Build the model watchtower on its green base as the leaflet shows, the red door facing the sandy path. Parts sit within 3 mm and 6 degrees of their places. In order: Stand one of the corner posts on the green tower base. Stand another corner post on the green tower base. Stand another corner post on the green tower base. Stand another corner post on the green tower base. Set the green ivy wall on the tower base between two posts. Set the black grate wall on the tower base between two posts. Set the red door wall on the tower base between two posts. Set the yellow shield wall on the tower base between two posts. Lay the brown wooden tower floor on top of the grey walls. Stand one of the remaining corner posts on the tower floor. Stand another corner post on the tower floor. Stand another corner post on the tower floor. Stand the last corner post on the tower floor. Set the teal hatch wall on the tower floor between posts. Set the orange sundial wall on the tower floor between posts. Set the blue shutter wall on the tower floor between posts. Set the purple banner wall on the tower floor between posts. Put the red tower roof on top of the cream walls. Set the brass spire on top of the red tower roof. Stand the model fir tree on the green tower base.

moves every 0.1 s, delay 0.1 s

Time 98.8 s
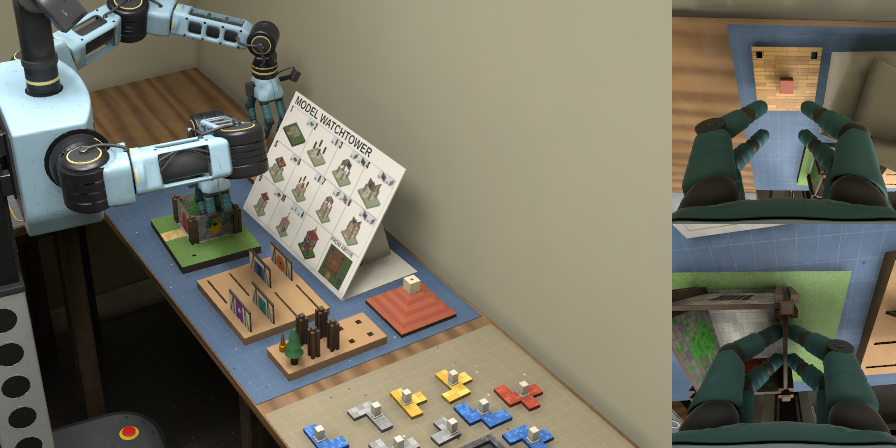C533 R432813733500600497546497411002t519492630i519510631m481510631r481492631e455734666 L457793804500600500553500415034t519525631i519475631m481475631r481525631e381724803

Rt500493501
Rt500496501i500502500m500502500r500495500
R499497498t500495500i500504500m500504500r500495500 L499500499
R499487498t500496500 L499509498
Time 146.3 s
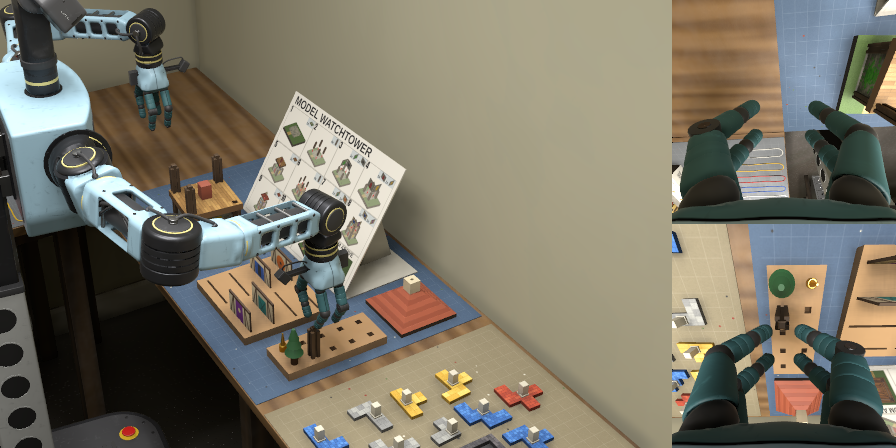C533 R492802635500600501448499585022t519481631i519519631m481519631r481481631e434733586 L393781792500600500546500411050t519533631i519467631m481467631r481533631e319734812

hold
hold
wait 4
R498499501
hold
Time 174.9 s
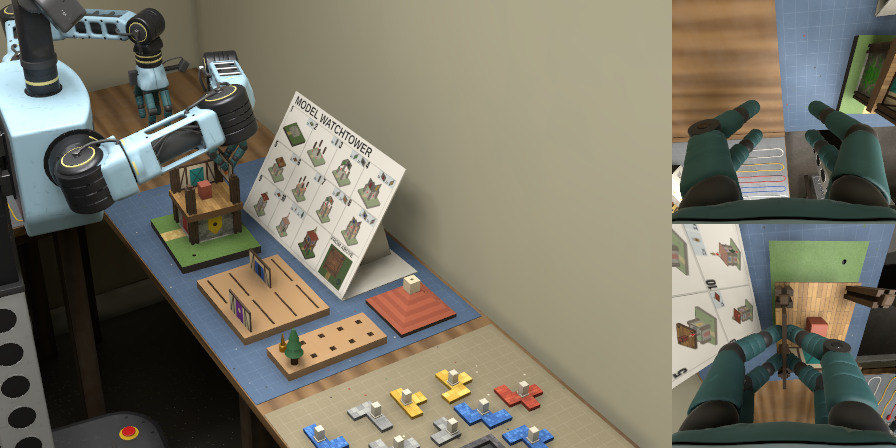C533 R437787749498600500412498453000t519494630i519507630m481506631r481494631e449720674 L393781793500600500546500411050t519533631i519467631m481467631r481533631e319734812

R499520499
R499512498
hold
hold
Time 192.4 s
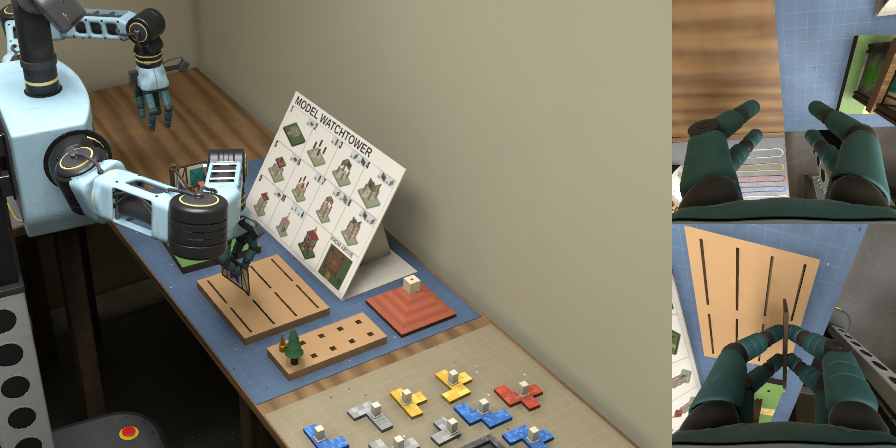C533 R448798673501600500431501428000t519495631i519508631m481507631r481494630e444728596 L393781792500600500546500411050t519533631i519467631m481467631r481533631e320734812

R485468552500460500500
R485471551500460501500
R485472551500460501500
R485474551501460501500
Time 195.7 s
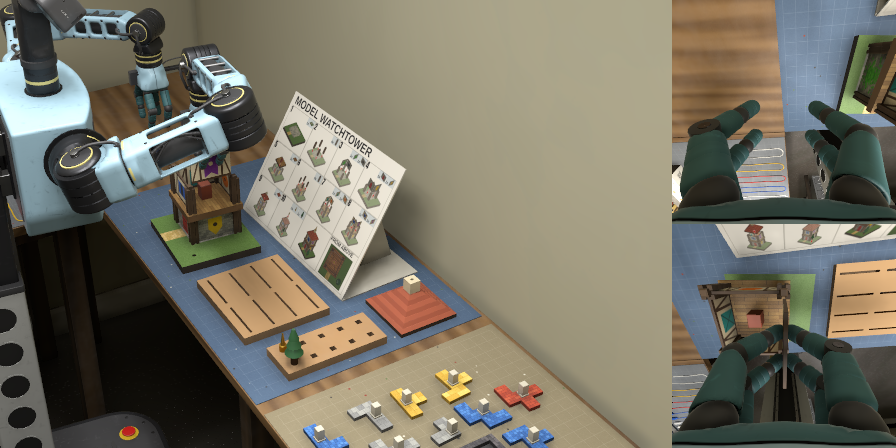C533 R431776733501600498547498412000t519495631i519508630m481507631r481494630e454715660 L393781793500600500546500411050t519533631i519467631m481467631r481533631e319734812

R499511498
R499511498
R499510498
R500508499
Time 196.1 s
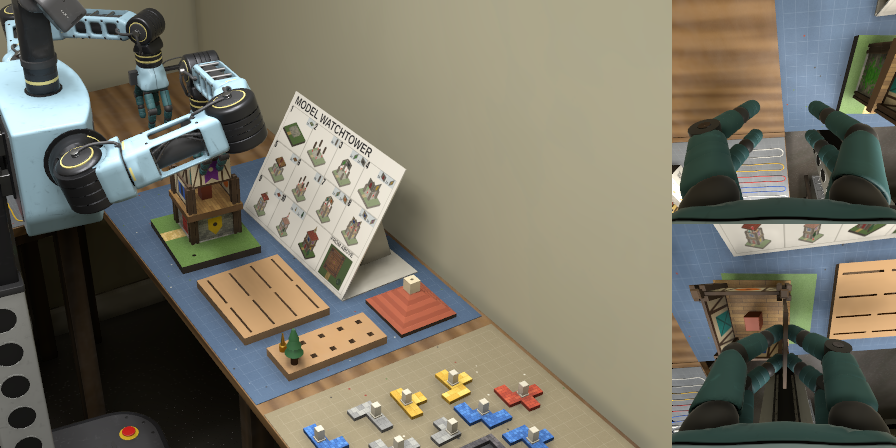C533 R431780733501600498547498412000t519495631i519508630m481507631r481494630e454716661 L393781793500600500546500411050t519533631i519467631m481467631r481533631e319734812

hold
hold
hold
hold
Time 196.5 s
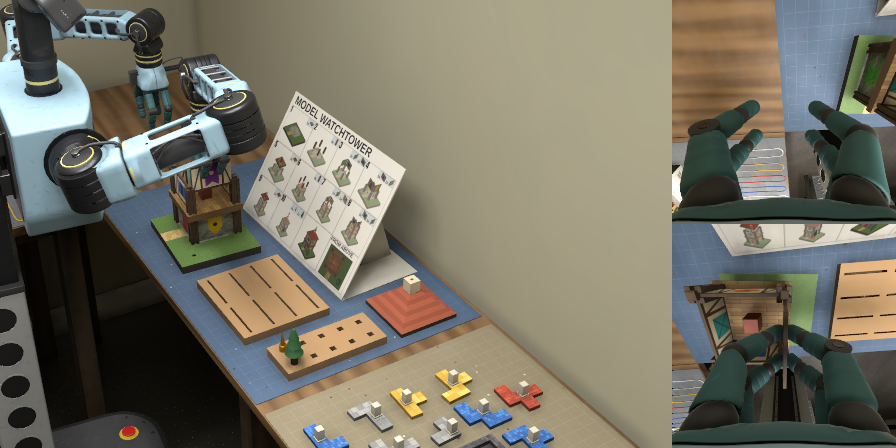C533 R431781733501600498547498412000t519495631i519508630m481507631r481494630e454717661 L393781793500600500546500411050t519533631i519467631m481467631r481533631e319734812

R499510498
R499521498
R499530498
R499532499
R499527499
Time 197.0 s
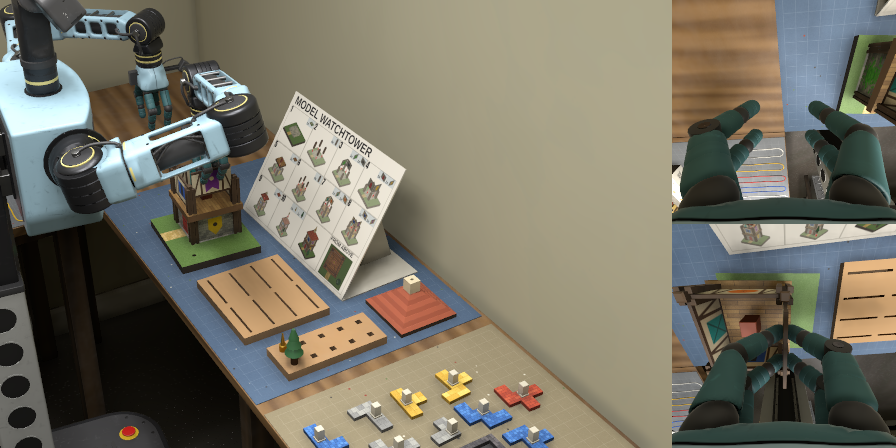C533 R431786733501600498547498412000t519495631i519508630m481507631r481494630e455719662 L393781793500600500546500411050t519533631i519467631m481467631r481533631e319734812

R499520499
R499512498
hold
hold
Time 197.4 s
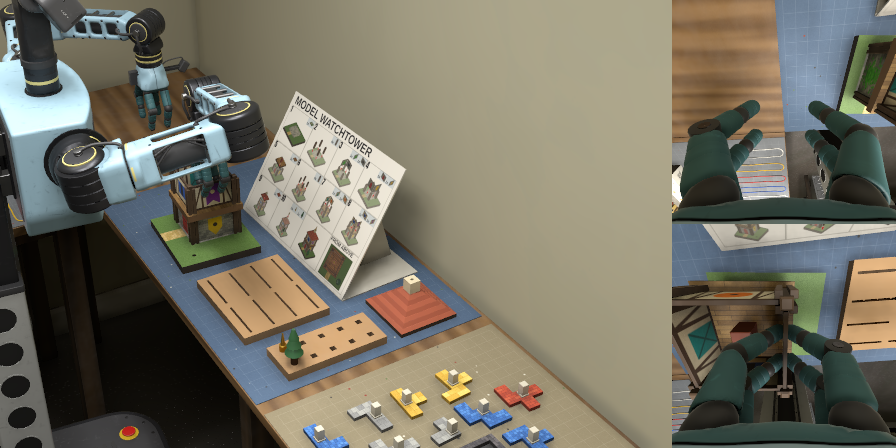C533 R431793733501600498547498412000t519495631i519508630m481507631r481494630e455723663 L393781793500600500546500411050t519533631i519467631m481467631r481533631e319734812

hold
R500500499t500523486i500465473m500465474r500533475
R500499499t500508496i500486493m500486493r500513493
Rt500499500i500501500m500501500r500499500
Rt500497500i500503500m500503500r500497500
Rt500496500i500505500m500505500r500496500
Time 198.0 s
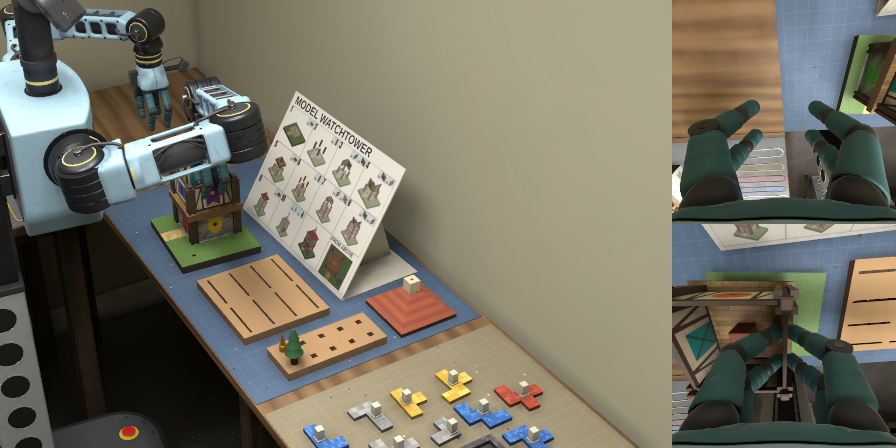C533 R431794733501600498547498412001t519493631i519509631m481509631r481492631e455723663 L393781793500600500546500411050t519533631i519467631m481467631r481533631e319734812

Rt500491500i500508500m500507500r500492500
Rt500493500i500506500
Ri500502500m500503500r500496500
R499497498t500495500i500504500m500505500r500494500
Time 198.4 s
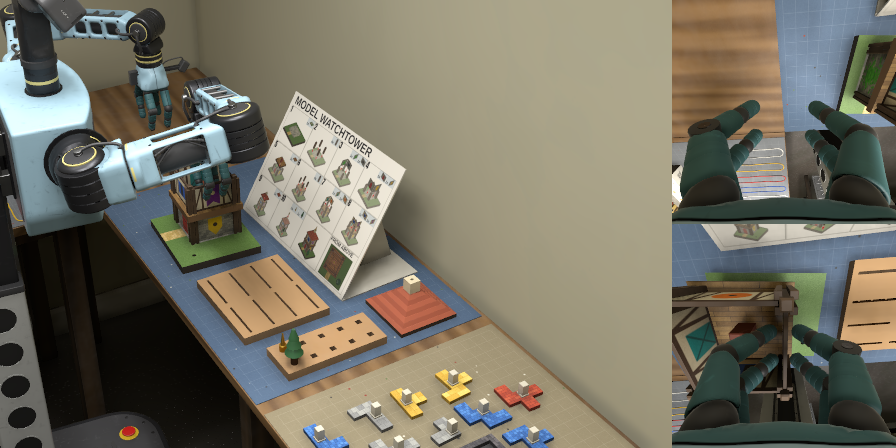C533 R431794733501600498547498412015t519485631i519516631m481515631r481485631e455723663 L393782793500600500546500411050t519533631i519467631m481467631r481533631e319734812

R499487498t500484500i500516500m500516500r500484500
R500476498t500484500i500516500m500517500r500483500
R500469496
R501468492t500495500i500506500r500494500
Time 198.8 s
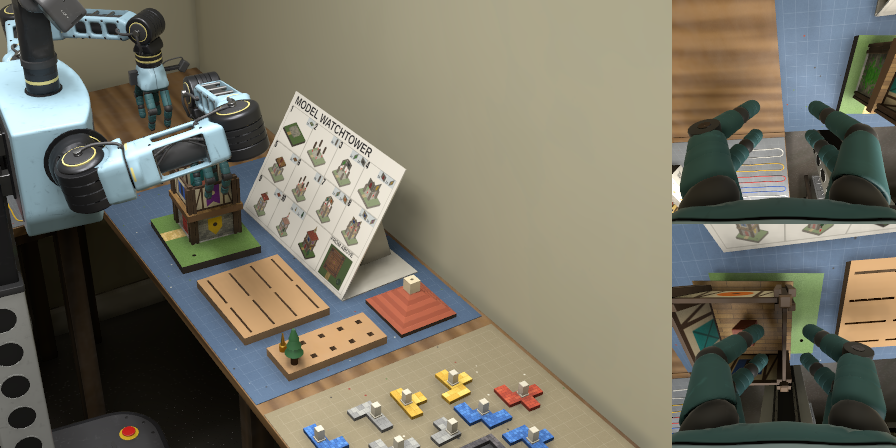C533 R431790732501600498547498412043t519470631i519529631m481529632r481471631e455721662 L393782793500600500546500411050t519533631i519467631m481467631r481533631e319734812

R503470477
R507474461500500501500
R510479444e507487443
R512484433501500501500
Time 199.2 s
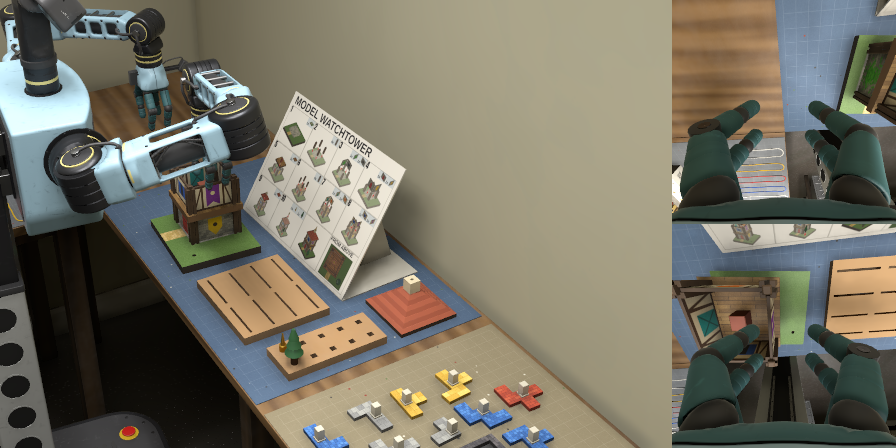C533 R433781726501600499547498412049t519467631i519533631m481533631r481467631e456717656 L393782793500600500546500411050t519533631i519467631m481467631r481533631e319734812

R512489427
R512494425
R512499427500500501500
R511505432
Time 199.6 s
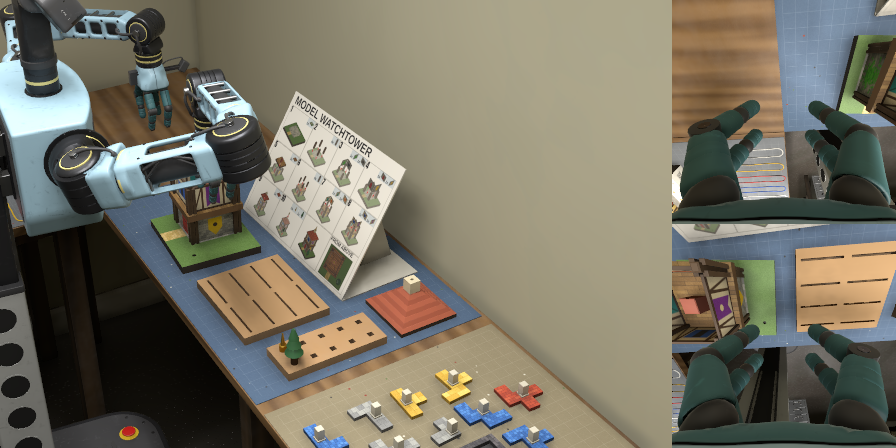C533 R437777705501600500547500412050t519467631i519533631m481533631r481467631e457716634 L393781793500600500546500411050t519533631i519467631m481467631r481533631e319734812

R509510445
R506513460
R503511477
hold
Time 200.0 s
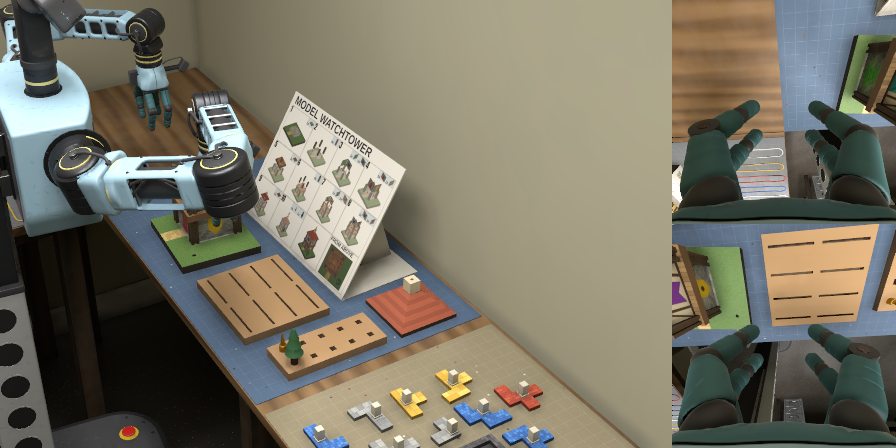C533 R440780689500600501547501412050t519467631i519533631m481533631r481467631e454720615 L393781792500600500546500411050t519533631i519467631m481467631r481533631e319734812

hold
R499501498
hold
hold
B500499501
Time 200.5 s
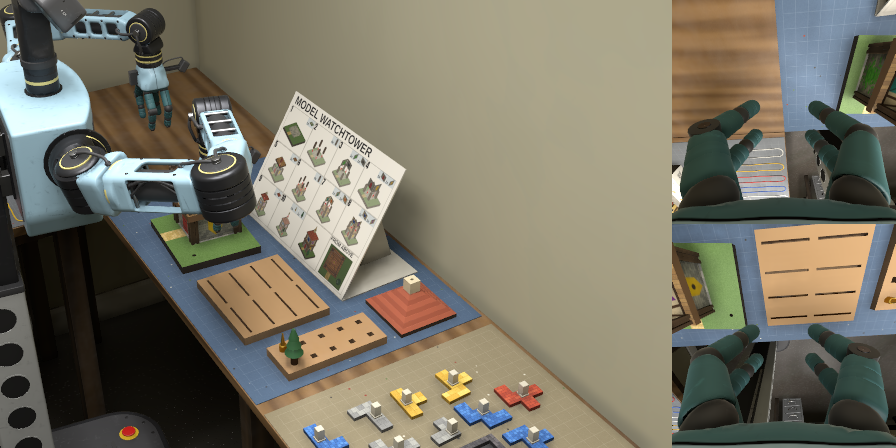C533 R441781687500600500547500412050t519467631i519533631m481533631r481467631e453721612 L393781793500600500546500411050t519533631i519467631m481467631r481533631e319734812

B500492511
B500479528
B500466546
B500459554
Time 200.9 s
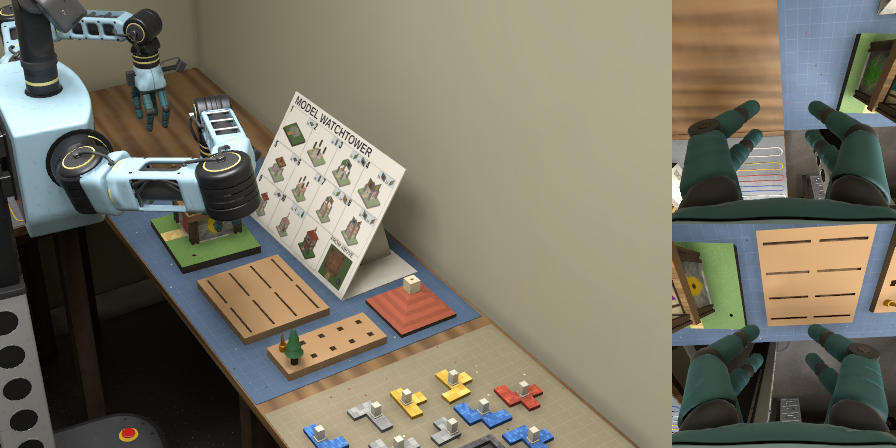C533 R441781688500600499550499413050t519467631i519533631m481533631r481467631e457721612 L390782792500600499549499413050t519533631i519467631m481467631r481533631e317734807

B500461551
B500470538
B500485520
hold
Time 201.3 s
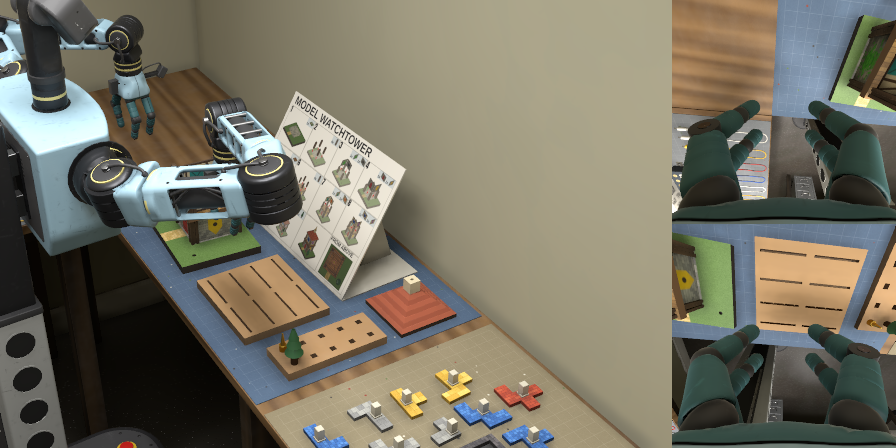C533 R448781685500600500561500421050t519467631i519533631m481533631r481467631e473721614 L383781780500600500560500420050t519533631i519467631m481467631r481533631e307734788

hold
hold
hold
hold
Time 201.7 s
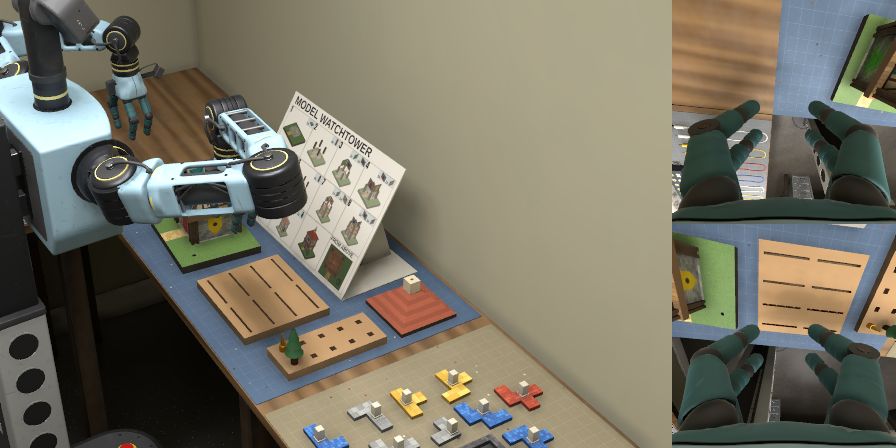C533 R447781687500600500562500422050t519467631i519533631m481533631r481467631e474721615 L382782782500600499561500421050t519533631i519467631m481467631r481533631e306734787

hold
hold
hold
R513503497t500505500i500495500m500495500r500505500
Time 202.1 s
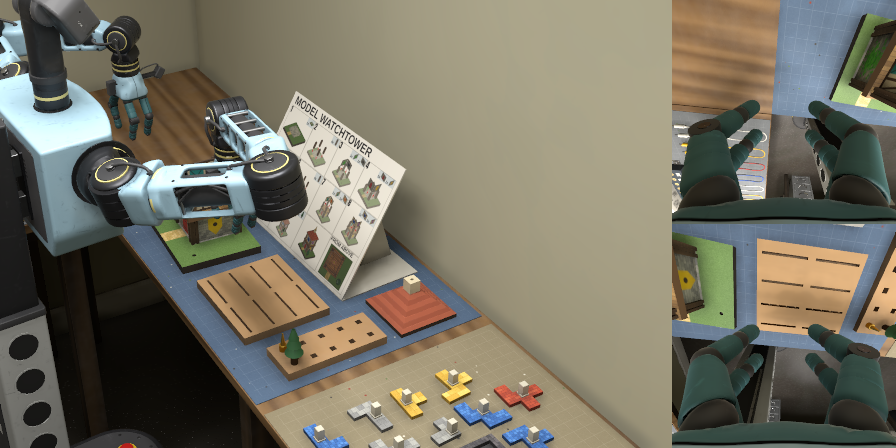C533 R448781686500600500562500422050t519467631i519533631m481533631r481467631e474721614 L382781781500600500561500421050t519533631i519467631m481467631r481533631e306734787

R528506493
R548510489500501500500t500505500i500495500m500495500r500505500
R561512486500502500500t500505500i500495500m500495500r500505500
R569514484500503500500t500507498i500489497m500489497r500510498
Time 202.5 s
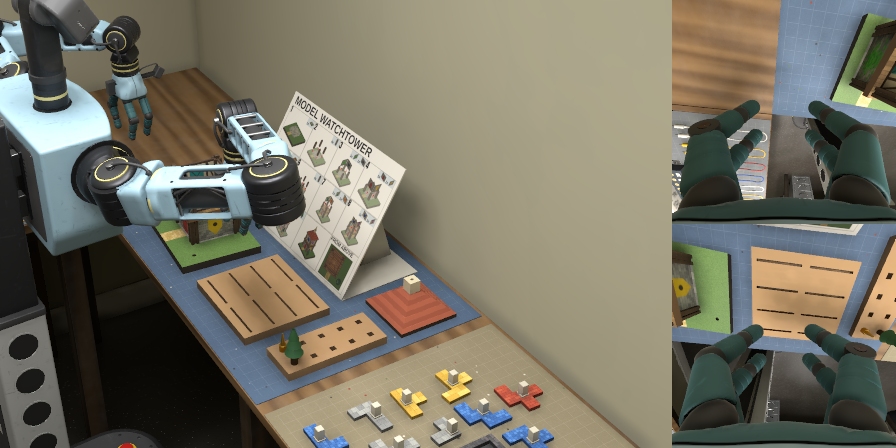C533 R454783685500600500562500422041t519472631i519529631m481529631r481471631e473723611 L382781781500600500561500421050t519533631i519467631m481467631r481533631e306734787

R572514484500504499500t500502500i500498500m500497500r500502500
R574514483500504499500
R575514483500504499500i500503501
R575513483500504499500e500503499
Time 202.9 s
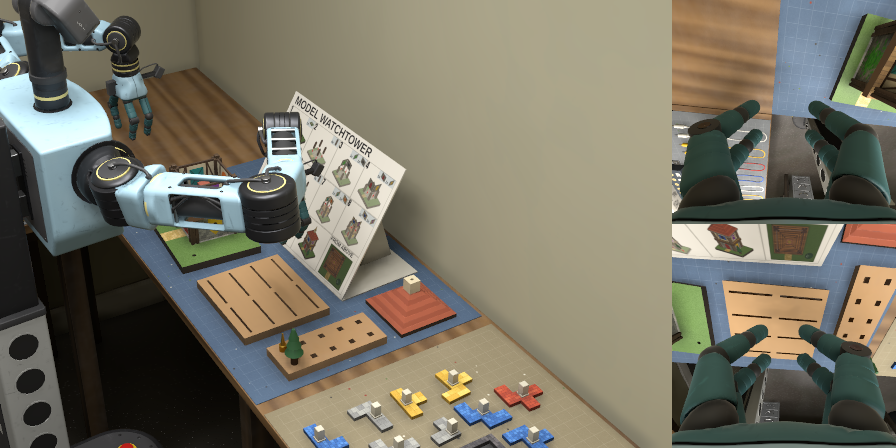C533 R475787681499600500559501419032t519475631i519524631m481524631r481476631e472726605 L382781781500600500561500421050t519533631i519467631m481467631r481533631e306734787

R575514483500505499500m500501500
R575514484500505498500
R574515484500504498500
R574516484500504498500
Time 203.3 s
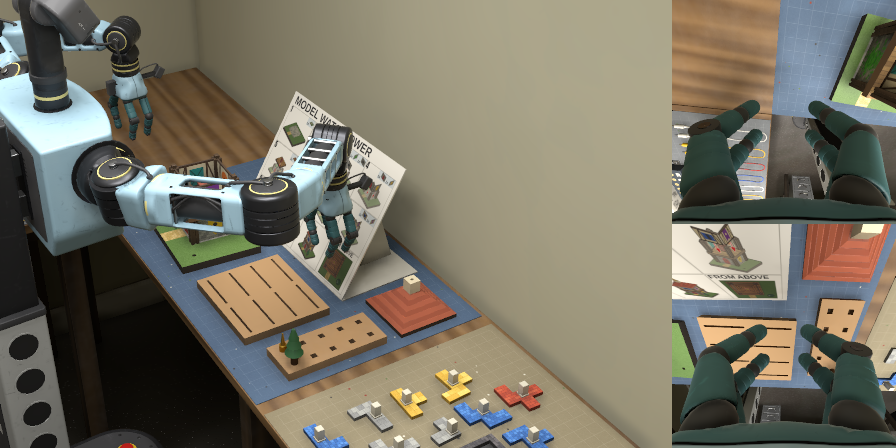C533 R498791677499600500555501417034t519475631i519525631m481525631r481475631e472728606 L382781781500600500561500421050t519533631i519467631m481467631r481533631e306734787

R573517484
R567519486
R558520488500502498500
R541521491
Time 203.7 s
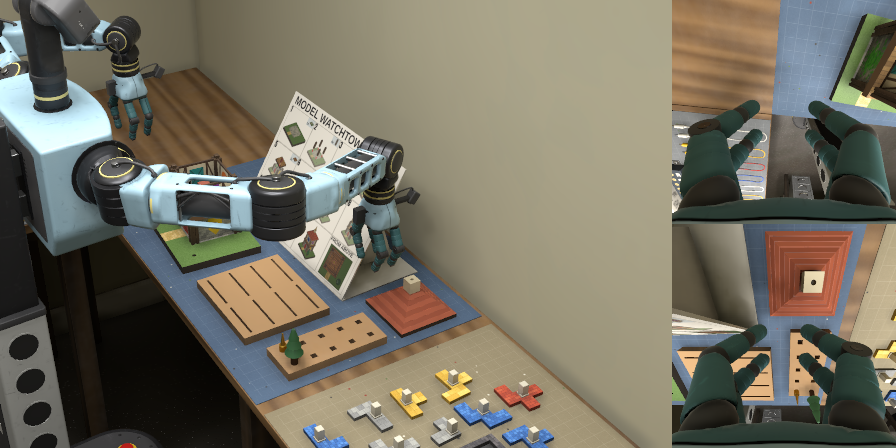C533 R520796673499600500552501415034t519475631i519525631m481525631r481475631e474730613 L382781781500600500561500421050t519533631i519467631m481467631r481533631e306734787

R525519494
R512514497
R505509499
hold
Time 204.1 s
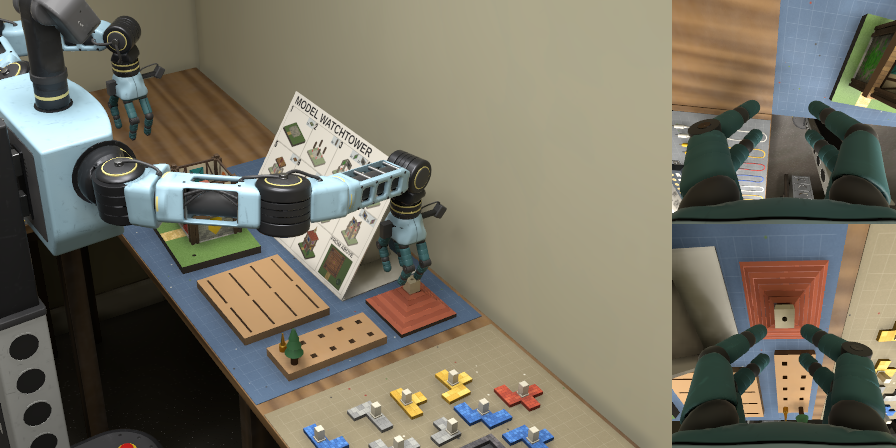C533 R531803671500600500551500414034t519475631i519525631m481525631r481475631e476733619 L382781781500600500561500421050t519533631i519467631m481467631r481533631e306734786

hold
hold
hold
hold
hold
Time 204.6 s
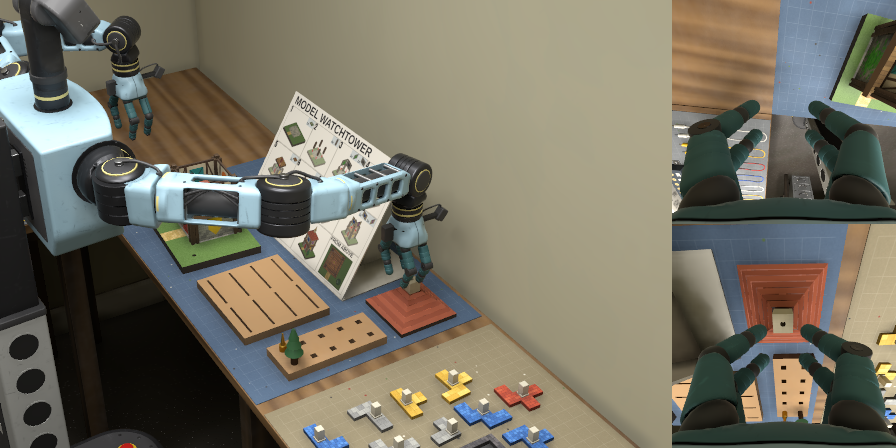C533 R532804671500600500551500414034t519475631i519525631m481525631r481475631e476734620 L382781781500600500561500421050t519533631i519467631m481467631r481533631e306734787

R499499500
hold
R499499501
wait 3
R499508500
R499516500
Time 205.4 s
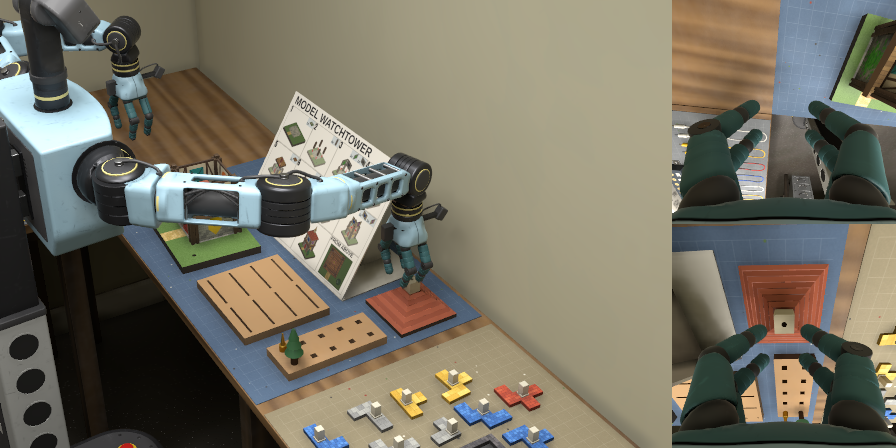C533 R532804671500600500551500414034t519475631i519525631m481525631r481475631e476734620 L382781781500600500561500421050t519533631i519467631m481467631r481533631e306734787

R499523500
R499524500t500506500i500494500m500494500r500506500
R499519499t500512500i500488500m500488500r500512500
R499512499501499500500t500507500i500494500m500494500r500506500
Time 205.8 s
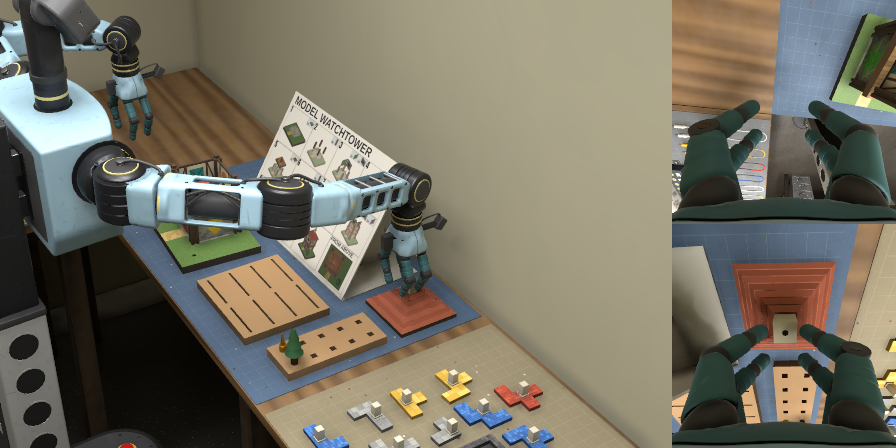C533 R532810672500600500551500414028t519478631i519522631m481523631r481478631e476736621 L382781781500600500561500421050t519533631i519467631m481467631r481533631e306734787

Rt500508497i500487496m500487496r500512496
Rt500518491i500470485m500473485r500527486
R499501499500500500500t500528483i500458471m500462472r500538473
Rt500526485i500460473m500472479r500528480
